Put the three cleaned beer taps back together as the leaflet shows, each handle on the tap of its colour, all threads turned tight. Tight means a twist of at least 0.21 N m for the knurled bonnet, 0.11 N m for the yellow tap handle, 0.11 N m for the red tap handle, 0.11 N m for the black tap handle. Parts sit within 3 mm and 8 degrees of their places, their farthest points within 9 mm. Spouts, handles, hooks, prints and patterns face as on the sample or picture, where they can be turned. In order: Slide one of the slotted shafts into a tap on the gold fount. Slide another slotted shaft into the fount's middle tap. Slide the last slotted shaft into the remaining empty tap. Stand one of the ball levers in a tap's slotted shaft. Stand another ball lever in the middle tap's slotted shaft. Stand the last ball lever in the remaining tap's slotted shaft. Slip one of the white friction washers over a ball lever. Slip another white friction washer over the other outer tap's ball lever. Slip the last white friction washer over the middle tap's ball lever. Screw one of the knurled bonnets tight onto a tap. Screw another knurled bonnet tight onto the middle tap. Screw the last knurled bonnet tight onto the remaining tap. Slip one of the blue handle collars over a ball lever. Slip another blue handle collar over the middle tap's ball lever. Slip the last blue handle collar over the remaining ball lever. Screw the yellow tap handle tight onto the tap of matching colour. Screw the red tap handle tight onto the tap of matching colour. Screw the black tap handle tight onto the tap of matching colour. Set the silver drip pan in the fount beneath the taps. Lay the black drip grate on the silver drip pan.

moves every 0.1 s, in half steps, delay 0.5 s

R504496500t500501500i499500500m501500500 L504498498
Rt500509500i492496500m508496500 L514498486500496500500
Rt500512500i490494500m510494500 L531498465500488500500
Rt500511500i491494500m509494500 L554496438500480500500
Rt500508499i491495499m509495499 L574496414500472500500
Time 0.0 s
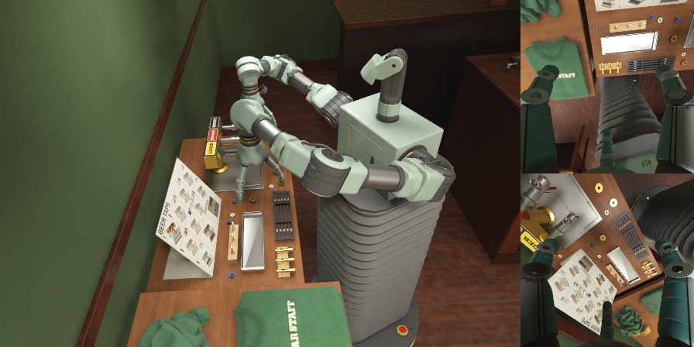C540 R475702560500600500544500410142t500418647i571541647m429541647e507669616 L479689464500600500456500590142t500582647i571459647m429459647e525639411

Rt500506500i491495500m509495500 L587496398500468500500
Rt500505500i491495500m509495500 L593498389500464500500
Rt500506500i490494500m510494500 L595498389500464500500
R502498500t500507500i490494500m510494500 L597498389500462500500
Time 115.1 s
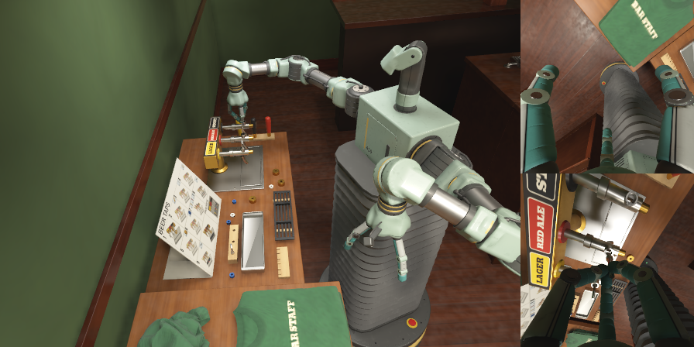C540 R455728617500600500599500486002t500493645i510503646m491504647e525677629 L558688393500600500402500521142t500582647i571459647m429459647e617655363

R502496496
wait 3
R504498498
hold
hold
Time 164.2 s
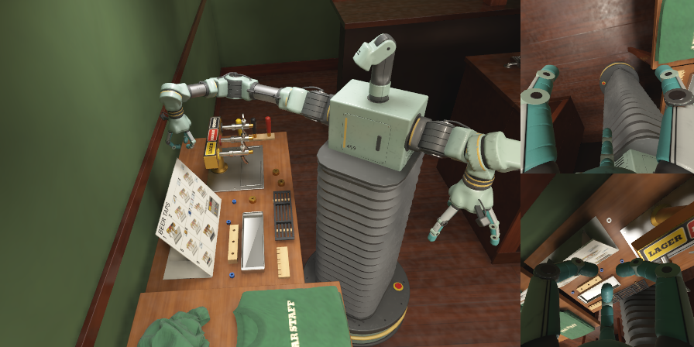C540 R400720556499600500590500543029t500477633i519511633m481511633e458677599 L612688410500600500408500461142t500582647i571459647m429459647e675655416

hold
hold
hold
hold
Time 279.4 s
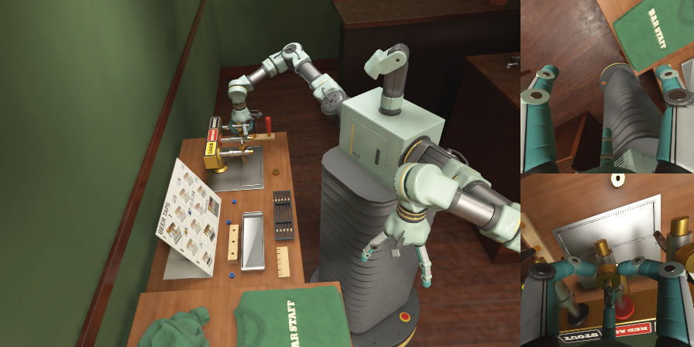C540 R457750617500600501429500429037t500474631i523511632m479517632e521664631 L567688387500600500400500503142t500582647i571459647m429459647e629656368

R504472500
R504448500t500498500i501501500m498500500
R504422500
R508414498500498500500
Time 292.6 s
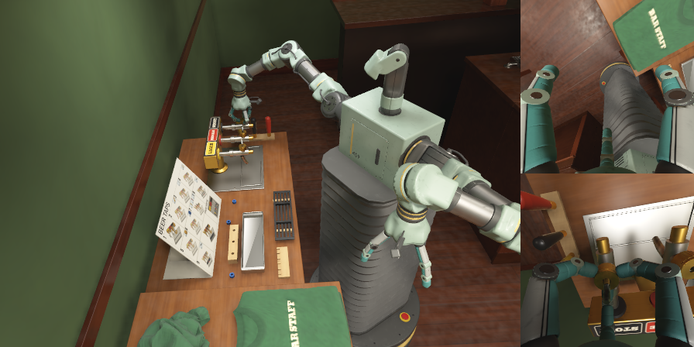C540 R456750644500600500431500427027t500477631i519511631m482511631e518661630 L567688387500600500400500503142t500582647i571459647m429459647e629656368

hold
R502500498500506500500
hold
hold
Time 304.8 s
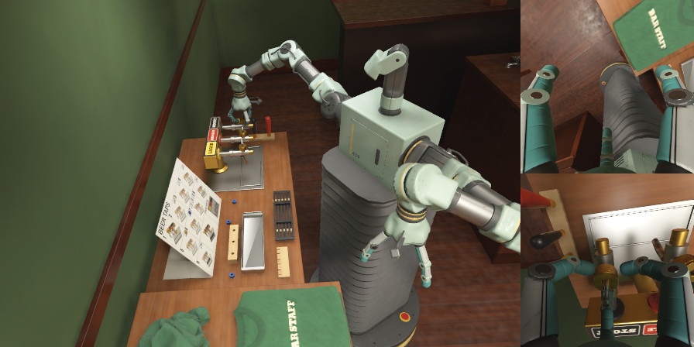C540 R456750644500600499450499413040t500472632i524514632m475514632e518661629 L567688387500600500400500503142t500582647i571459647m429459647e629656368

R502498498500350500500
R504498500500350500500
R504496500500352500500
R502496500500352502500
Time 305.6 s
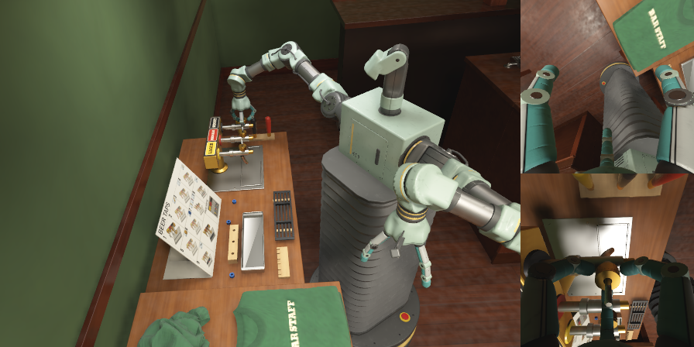C540 R456750644501600500591499459040t500472632i524514632m475514632e518662630 L567688387500600500400500503142t500582647i571459647m429459647e629656368

R504496500500352500500
R502496500500352500500
R502496500500350500500
R502498498500350500500e502506502
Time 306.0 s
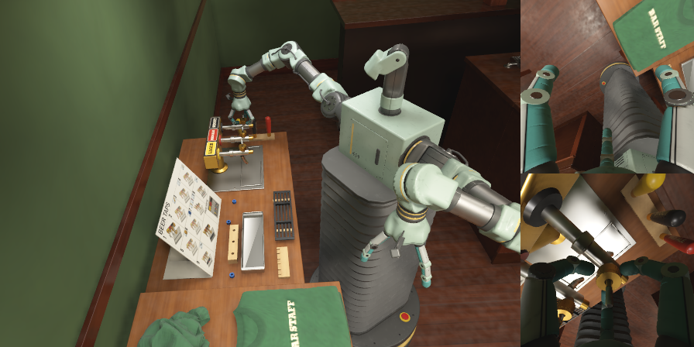C540 R456750644500600500592500539040t500472632i524514632m475514632e518662630 L567688387500600500400500503142t500582647i571459647m429459647e629657368

R504498498500356500500
R504498498500366500500
R504496500500396500500
R502496500500436500500
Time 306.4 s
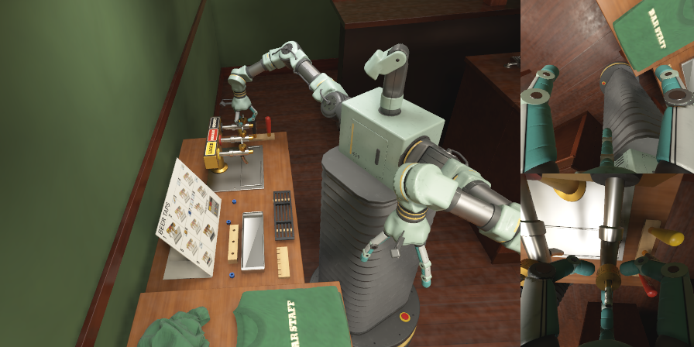C540 R456750644500600500533500594040t500472632i524514632m475514632e519662630 L567688387500600500400500503142t500582647i571459647m429459647e629657368

hold
Rt500501500m501500500
Rt500505500i496498500m504498500
hold
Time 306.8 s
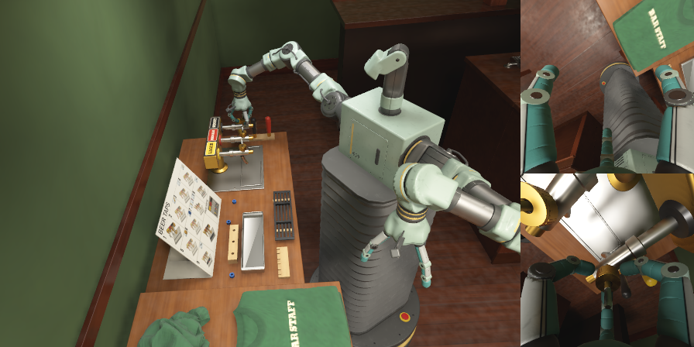C540 R456750644500600500454500589040t500472632i524514632m475514632e519662630 L567688387500600500400500503142t500582647i571459647m429459647e629656368

Ri496498500m504498500
Rt500503500i496497500m501499500
Rt500502501m499500500
Rt500502500i496497500
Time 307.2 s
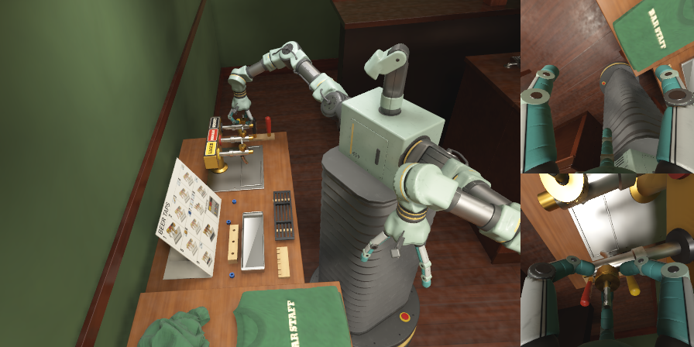C540 R456750644500600500431500573040t500473632i524514632m476514632e519662630 L567688387500600500400500503142t500582647i571459647m429459647e629656368

Rt500500499i497498498m504498498
Rt500504497i493496495m510494495
Rt500506496i491495494m512494494
Rm510494495
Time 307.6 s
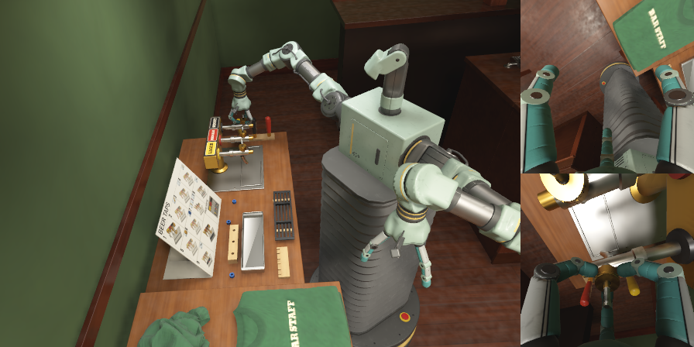C540 R456750644500600500431500573031t500477632i520512632m479512633e519662630 L567688387500600500400500503142t500582647i571459647m429459647e629656368

R504496498500520500500t500505497m509495495
R504496498500552500500
R504496498500590500500i491495495
R504496498500618500500t500505497i490495494m509494494e500504500
R504496498500636500500t500506497i489494493m511493494
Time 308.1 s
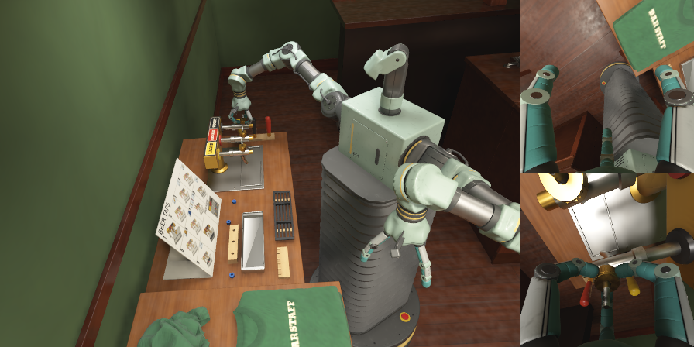C540 R456750644500600500431500573027t500479631i518510632m480511632e519662630 L567688387500600500400500503142t500582647i571459647m429459647e629656368

R504496498500646500500t500507496i487493492m512492493
R504496498500650502500
R504496496500650502500
R504496496500650500500m511491493
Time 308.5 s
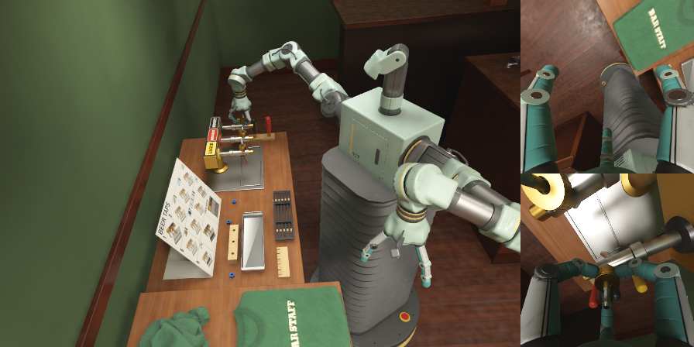C540 R456751644500600500449500586027t500479631i518510632m480512632e519662630 L567688387500600500400500503142t500582647i571459647m429459647e629656368

R504496496500650500500e498504500
R504496496500650500500i486493491
R504496496500650500500
R504496494500650500500
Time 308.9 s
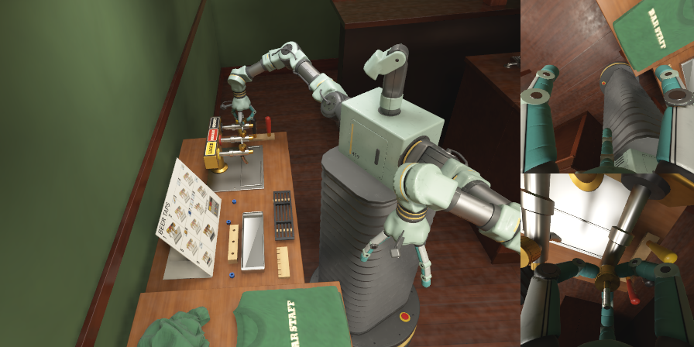C540 R456751644500600500524500597026t500479631i518510632m481512632e519662630 L567688387500600500400500503142t500582647i571459647m429459647e629657368

R504496494500650500500
R502496494500650500500
R502496494500650500500e498504500
R502496496500650500500
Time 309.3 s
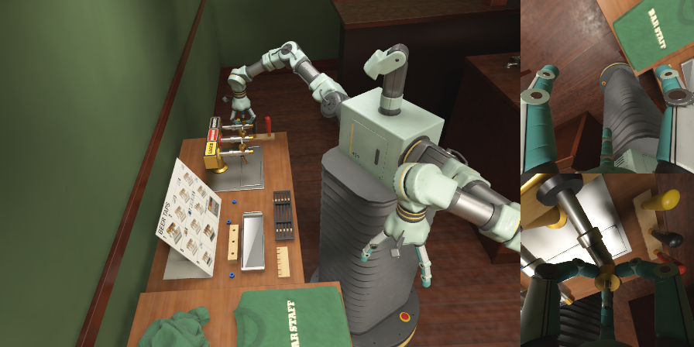C540 R456751644500600500588500548026t500479631i519509632m481511632e518662630 L567688387500600500400500503142t500582647i571459647m429459647e629657368

R502496496500650500500
R502496496500650500500
R500496496500650502500
R500496496500650502500
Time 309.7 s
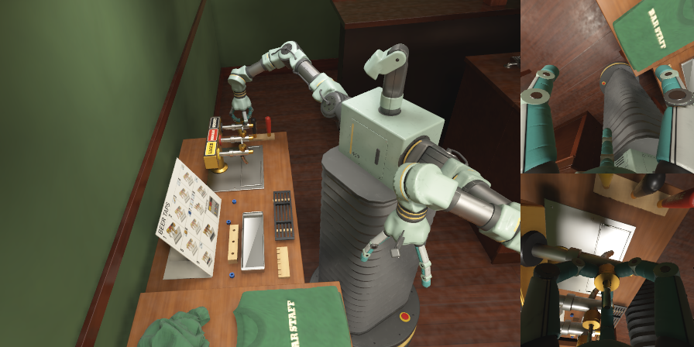C540 R456751644501600500594500467026t500478631i519509632m481511632e518662630 L567688387500600500400500503142t500582647i571459647m429459647e629657368

R500496496500650502500e500500500
R500496496500650500500
R500496498500650500500
R502496498498650500500
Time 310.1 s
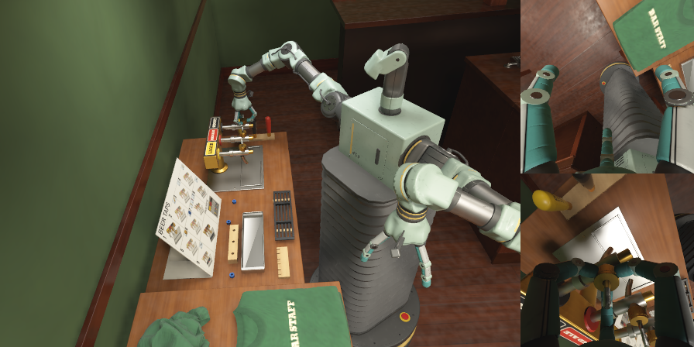C540 R456751644501600500539499408026t500478631i518509632m481510632e518662630 L567688387500600500400500503142t500582647i571459647m429459647e629657368

R502496498500650502500
R502496498500644502500
R502496498500636500500e500498498
R502496498500606500500t500509495i488494492m511492493
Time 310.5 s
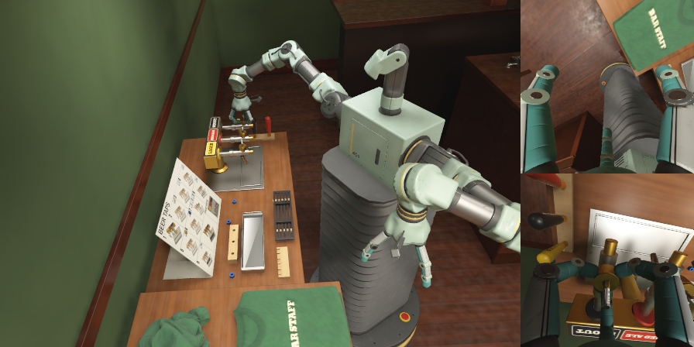C540 R456751644500600500458500409026t500478631i518509631m481510632e518661629 L567688387500600500400500503142t500582647i571459647m429459647e629656368

R504496498500564500500
hold
hold
hold
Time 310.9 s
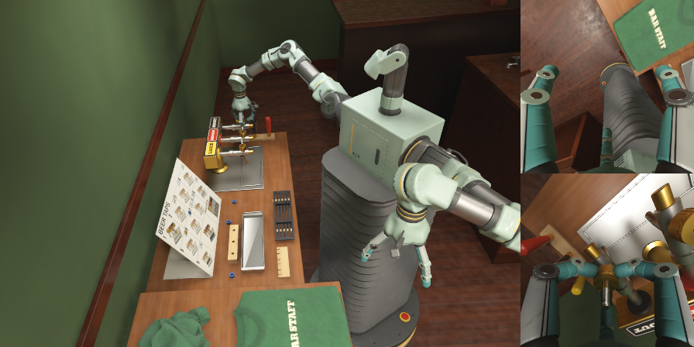C540 R456751644500600500405500469026t500478631i518509631m480510632e517660629 L567688387500600500400500503142t500582647i571459647m429459647e629656368

hold
Rt500507496i491496494m508494495
Rt500502499i497499499m503498499
Rt500499500i501500500m499500500
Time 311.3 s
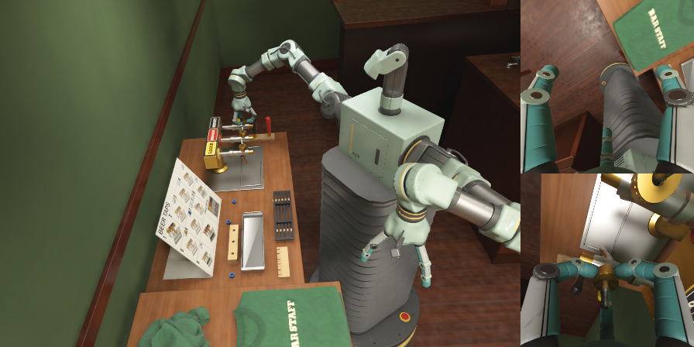C540 R456751644500600500401500515026t500478631i518509631m480510632e517660629 L567688387500600500400500503142t500582647i571459647m429459647e629656368

Rt500497500i502501500m499501500
Rt500496500i503501500m498501500
Rt500496500i503502500m497501500
Ri503501500
Rm498501499
R502496500i502502500
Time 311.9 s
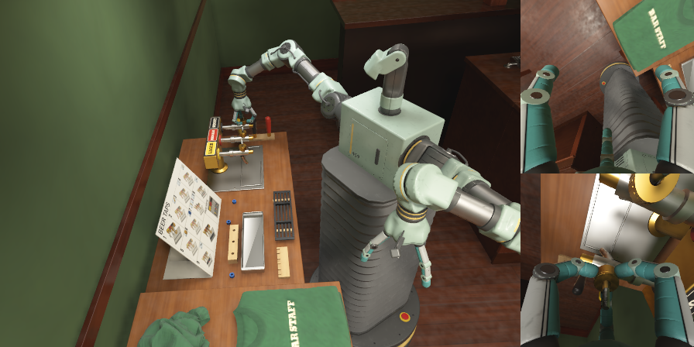C540 R456751644500600500401500516028t500478632i518510632m479511632e517660629 L567688387500600500400500503142t500582647i571459647m429459647e629657368

Rt500499501i502502500m500501500
R502496500500494500500m500501501
R502496500500466500500
R502496500500432500500
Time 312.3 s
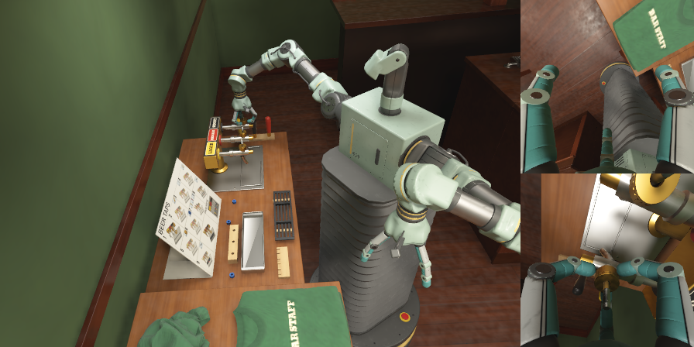C540 R456751644500600500401500515036t500473632i522511632m476512633e517660629 L567688387500600500400500503142t500582647i571459647m429459647e629656368

R502496500500398500500i500501501
R502498500500374500500
R502498500500362500500e502512504
R504498500500358500500
R504496500500356500500
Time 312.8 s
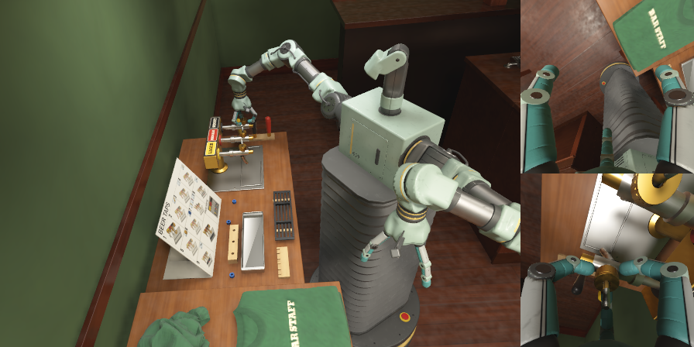C540 R456751644500600500401500511040t500472633i524513632m475513633e517660629 L567688387500600500400500503142t500582647i571459647m429459647e629656368

R504496500500356500500
R502496498500354500500
R502496498500354500500
R502496498500354500500
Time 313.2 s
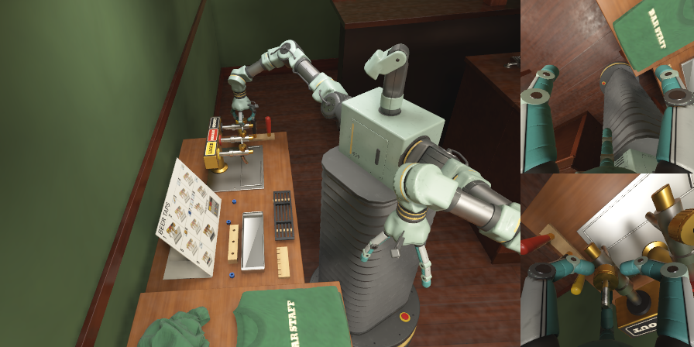C540 R456751644500600500413500450040t500472633i524514633m475513633e517660629 L567688387500600500400500503142t500582647i571459647m429459647e629656368

R504496500500356500500
R504496500500356500500e502510504
R504496500500356500500
R502498500500354500500
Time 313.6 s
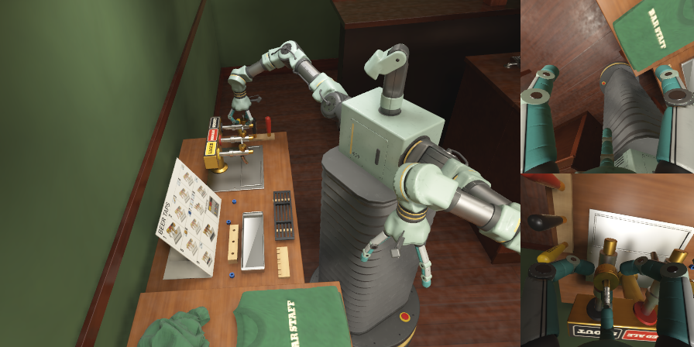C540 R456751644500600500476500403040t500472633i524514633m475513633e518661629 L567688387500600500400500503142t500582647i571459647m429459647e629656368

R502498500500354500500
R502498500502354500500
R502496500502356500500
R504496498500356500500
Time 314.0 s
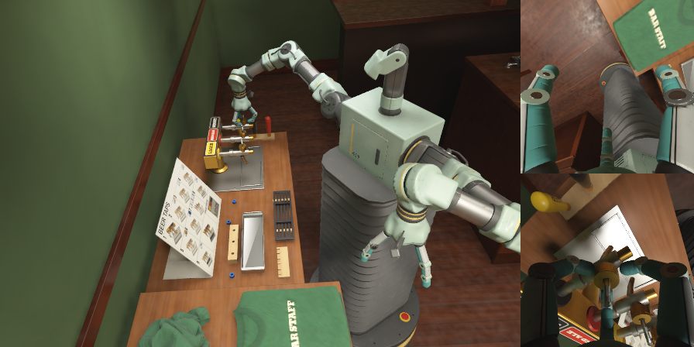C540 R456751644500600500553500416040t500472633i524514633m475513633e518661629 L567688387500600500400500503142t500582647i571459647m429459647e629656368

R504496500500356500500
R504496500500354500500
R502496500500354500500e506504502
R502496498500354500500
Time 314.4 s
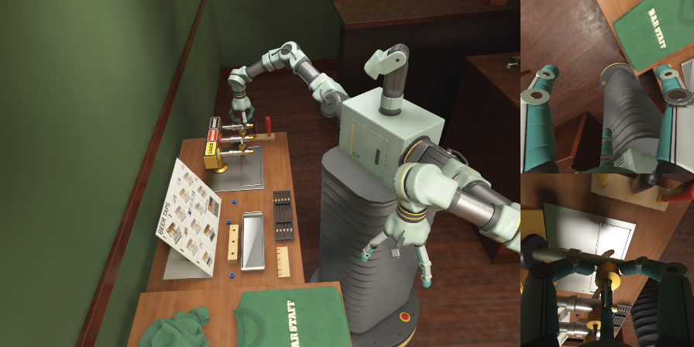C540 R456751644500600500598500481040t500472633i524514633m475513633e518662630 L567688387500600500400500503142t500582647i571459647m429459647e629656368

R502496498500354500500
R504498500500356500500
R504498500500356500500
R504496500500358500500
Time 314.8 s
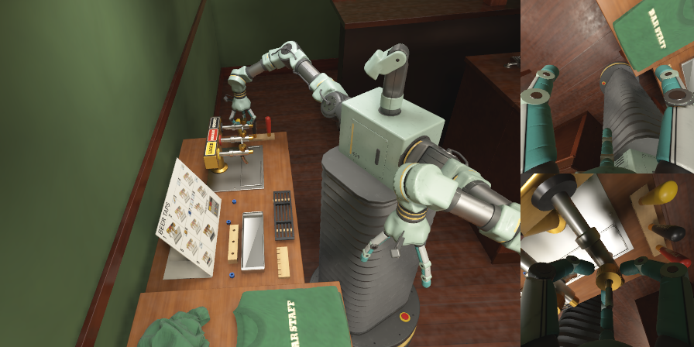C540 R456751644500600501575499566040t500472633i524514633m475513633e518662630 L567688387500600500400500503142t500582647i571459647m429459647e629656368

R502496500500364500500
R502496500500380500500e500508502
R502498500500404500500
R502498498500438500500
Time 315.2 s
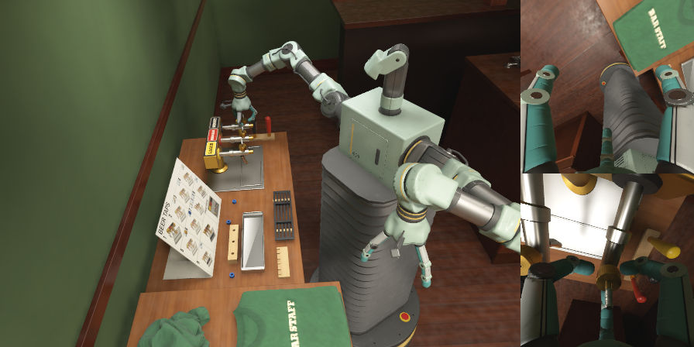C540 R456751644499600501514500599040t500472633i524514633m475513633e519662630 L567688387500600500400500503142t500582647i571459647m429459647e629656368

hold
hold
Rt500505500i495497500m505498500
R504496500
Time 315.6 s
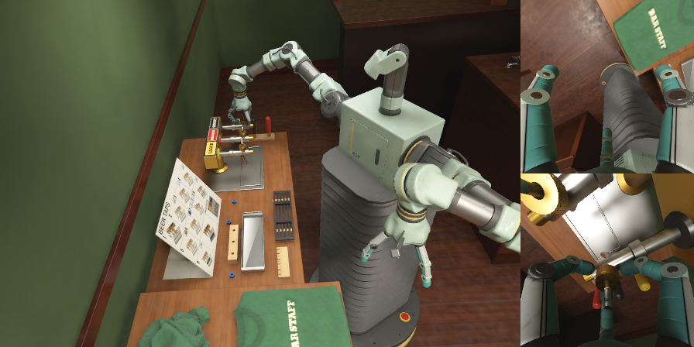C540 R456751644499600500442500582040t500472633i524514633m475513633e519662630 L567688387500600500400500503142t500582647i571459647m429459647e629656368

Rt500505500m505498500
Rt500503500i495497500m500500499
Rt500503500i495497499
Rt500503500i500500499
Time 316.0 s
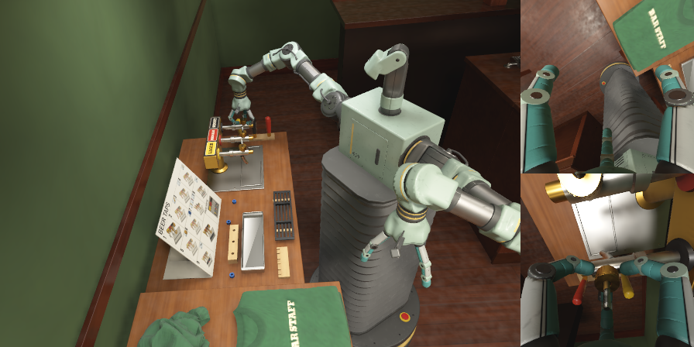C540 R456751644499600500423500563040t500472633i524514633m475513633e519663630 L567688387500600500400500503142t500582647i571459647m429459647e629656368

Rt500500499i497498498m504498499
Rt500504496i491495494m510494495
Rt500507495i486492491m514492492
Rt500505496i489493493m510494494
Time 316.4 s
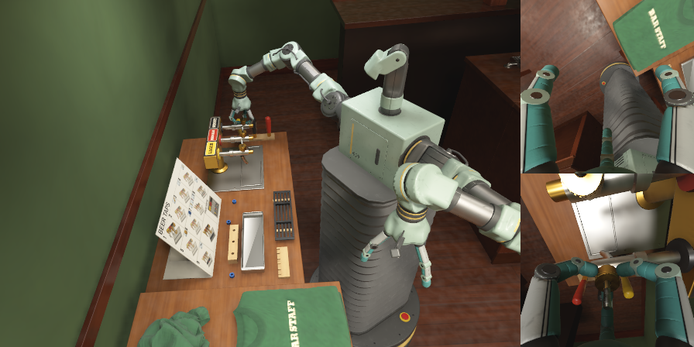C540 R456751644499600500422500563030t500478633i518511634m478513633e519663630 L567688387500600500400500503142t500582647i571459647m429459647e629656368

R504494498500508500500t500505497i490494494
R504494498500536500500
R504494498500570500500i489494493m510495494
R504496498500604500500t500507496i487494492m511494493
R504496498500628500500t500508496i486493491m513493492
R504496498500640500500m513492492e498504500
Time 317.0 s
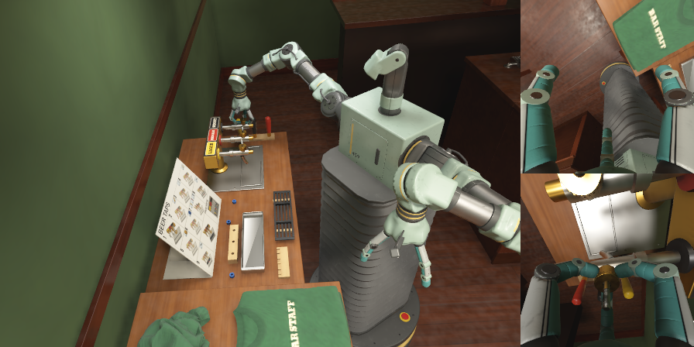C540 R456751644499600500423500563027t500479631i518510632m480511632e519663630 L567688387500600500400500503142t500582647i571459647m429459647e629656368

R504494498500646500500
R504496498500648500500
R504496498500650500500
R504496496502650500500i485492490
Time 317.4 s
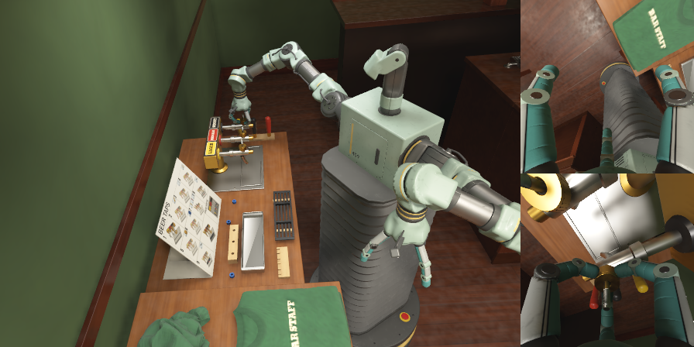C540 R456751644500600500452500588026t500479631i518510632m480512632e519662630 L567688387500600500400500503142t500582647i571459647m429459647e629657368

R504496496502650500500
R504496496500648500500e498500498
R504496496500648502500
R504496494500648502500
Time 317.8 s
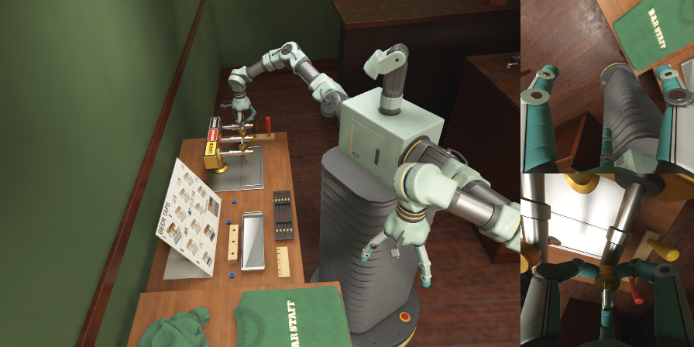C540 R456751644500600500530500595026t500479631i518510632m481512632e519662630 L567688387500600500400500503142t500582647i571459647m429459647e629657368

R504496494500648500500e498504500
R504496494500650500500
R502496494500650500500
R502496494500650502500
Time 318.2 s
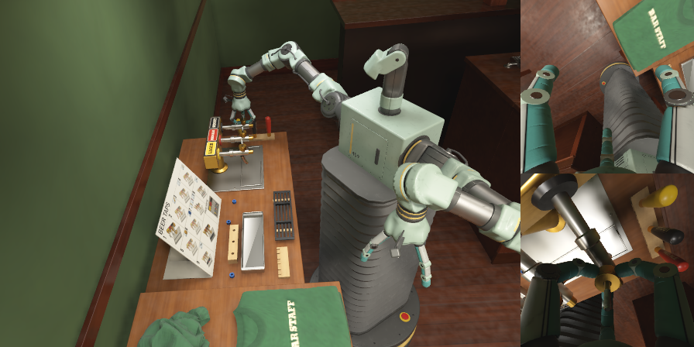C540 R456751644500600501594500533026t500479631i518510632m481512632e518662630 L567688387500600500400500503142t500582647i571459647m429459647e629657368

R502496494500648502500
R502496494500648502500i484494490
R500496496498648502500e498504500
R500496496498648502500
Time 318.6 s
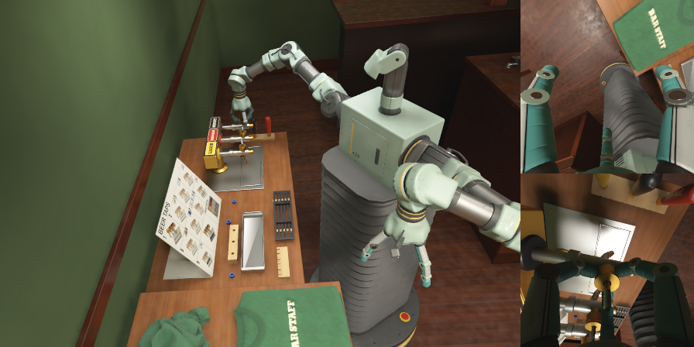C540 R456751644501600501593500463026t500479632i518509632m481511632e518662630 L567688387500600500400500503142t500582647i571459647m429459647e629656368

R500496496498644502500
R500496496500630500500
R500496496500610500500
R500496496500588500500
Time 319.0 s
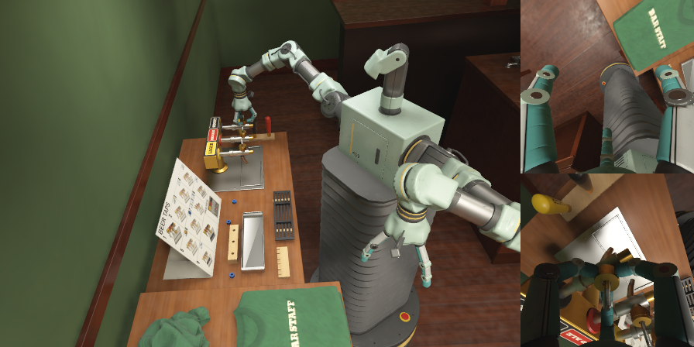C540 R456751644500600501536500407026t500478632i518509632m481511632e518661629 L567688387500600500400500503142t500582647i571459647m429459647e629656368

R500496498500572502500
R500496498500562502500
R500494498500558502500e502504502
R502494498500558502500
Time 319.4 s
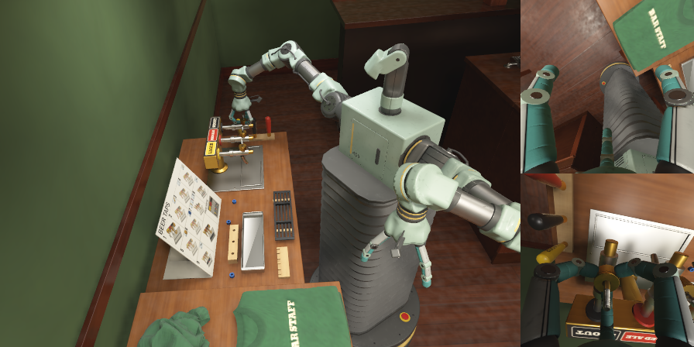C540 R456751644500600500461500408026t500478632i518509632m481511632e518661629 L567688387500600500400500503142t500582647i571459647m429459647e629656368

R502496498500558502500
R502494498500556500500
R502494498500556500500
R502496498500556500500
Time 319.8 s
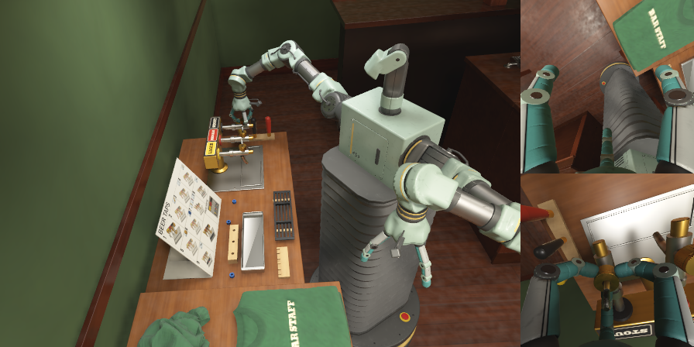C540 R456751644500600500427500431026t500478632i518509632m481511632e517661629 L567688387500600500400500503142t500582647i571459647m429459647e629656368

R502496498500556502500t500509494i484495490m511491492
R502496498500556502500
R502496498500554502500
R502496498500544500500
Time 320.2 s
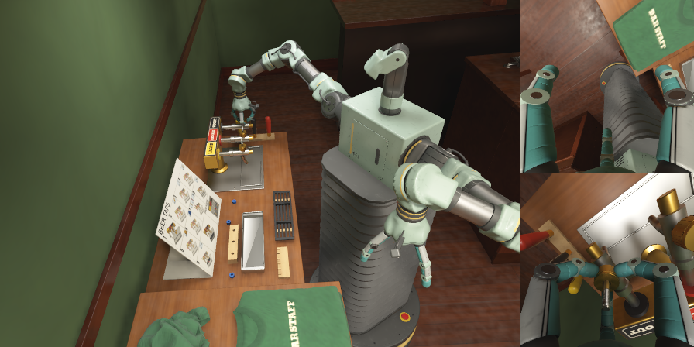C540 R456751644500600500410500457026t500478632i518509632m481511632e518661629 L567688387500600500400500503142t500582647i571459647m429459647e629656368

R502496498500534500500i482499491m510488492
R502496500500526500500
R502496500500522500500i482501491m509485492
R502496500500520500500
